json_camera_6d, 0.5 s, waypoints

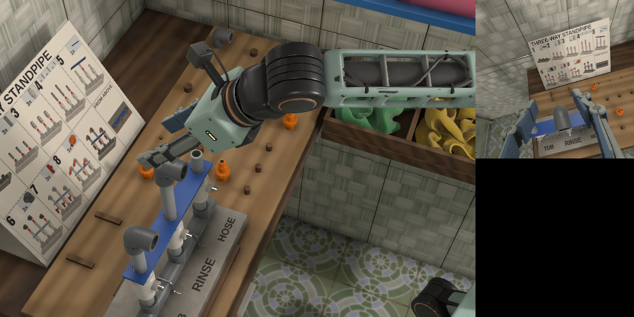R -111 -27 966, -63 24 74, 40 -71 58, 65. Base. Camera 1156, 0 -63 -78
{"arm": {"position": [-0.111, -0.027, 0.966], "rotation": [-0.660, -0.664, -0.353, 0.405, -0.709, 0.577], "gripper": 0.065}, "base": [0.000, 0.000, 0.000]}

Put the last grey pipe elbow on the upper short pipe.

{"arm": {"position": [-0.112, -0.028, 0.964], "rotation": [-0.652, -0.674, -0.347, 0.413, -0.700, 0.583], "gripper": 0.064}, "base": [0.000, 0.000, 0.000]}
